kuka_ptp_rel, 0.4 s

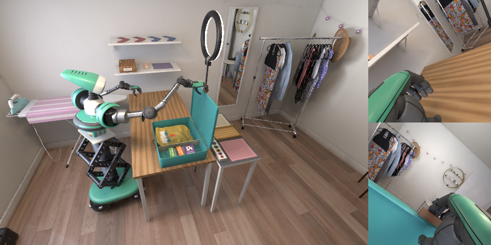R joints 100 55 -40 52 34 -65 16, 633 -637 1296, 43 -28 -86, 70 -50 51, 36, tips 15 22 124, 21 73 125, 4 74 125, -13 72 122, -28 82 109. L joints 59 43 -44 117 29 -82 49, 570 147 1046, 31 -2 -95, -95 3 -31, 44, tips 15 -17 124, 21 -76 125, 4 -77 125, -13 -77 121, -27 -79 109. Torso joints 257. Base. Camera -473 -1311 1895, 64 50 -58, 62 -78 2

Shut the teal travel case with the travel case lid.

R: PTP_REL {A1 4.68, A2 -1.60, A3 -0.17, A4 -1.12, A5 0.69, A6 -10.78, A7 -2.15}
R: GRIP(33.3)
R: SET_thumb({thumb_x -0.5, thumb_y -3.3, thumb_z 1.2})
R: SET_index({index_x 0.1, index_y 1.9, index_z 0.7})
R: SET_middle({middle_x 0.0, middle_y -0.1, middle_z 0.8})
R: SET_ring({ring_x -0.1, ring_y 3.6, ring_z -0.8})
R: SET_little({little_x -0.1, little_y -6.3, little_z 0.1})
L: GRIP(44.4)
